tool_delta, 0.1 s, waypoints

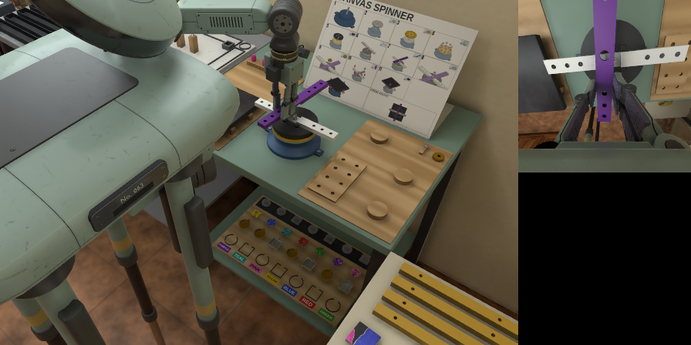R 50 709 939, -1 100 1, 72 1 -70, 25. Base. Camera 836, -1 71 70, 100 1 0

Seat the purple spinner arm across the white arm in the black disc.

R489519509499499489489 B500500500
